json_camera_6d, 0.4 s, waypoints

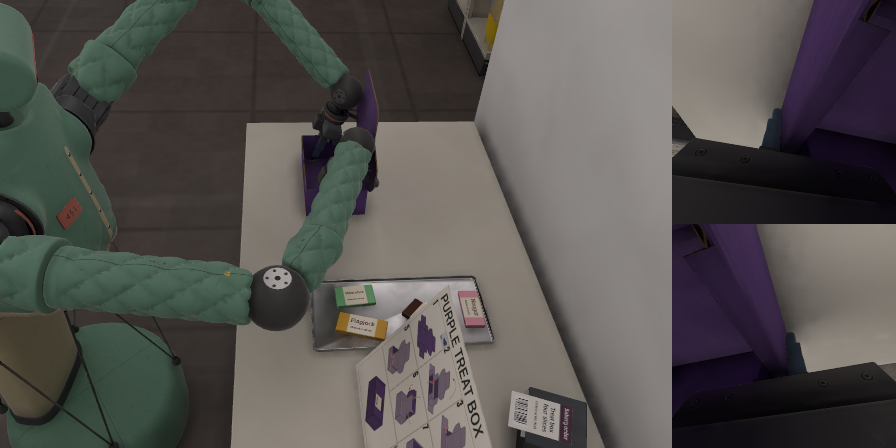R -36 -48 1561, -41 67 62, 9 71 -70, 9. L -57 -210 1723, -41 67 62, 9 71 -70, 9. Base. Camera 1103, 5 -71 -71
{"right": {"position": [-0.036, -0.048, 1.561], "rotation": [0.908, 0.230, 0.351, 0.092, 0.708, -0.700], "gripper": 0.009}, "left": {"position": [-0.057, -0.210, 1.723], "rotation": [0.909, 0.227, 0.350, 0.092, 0.709, -0.699], "gripper": 0.009}, "base": [0.000, 0.000, 0.000]}

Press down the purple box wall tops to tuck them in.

{"right": {"position": [-0.039, -0.034, 1.576], "rotation": [0.905, 0.232, 0.357, 0.095, 0.708, -0.700], "gripper": 0.008}, "left": {"position": [-0.061, -0.195, 1.738], "rotation": [0.906, 0.230, 0.356, 0.095, 0.708, -0.700], "gripper": 0.008}, "base": [0.000, 0.000, 0.000]}
